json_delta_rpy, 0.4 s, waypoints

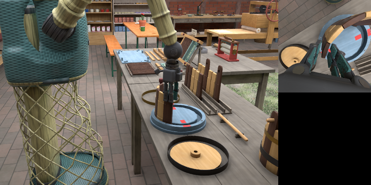R 613 -445 181, 0 0 -100, 65 76 0, 30. Base. Camera 329 -1619 666, 10 93 -36, 99 -11 1

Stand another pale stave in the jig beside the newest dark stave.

{"arm": {"position": {"x": 2.2, "y": 2.9, "z": 29.3}}}
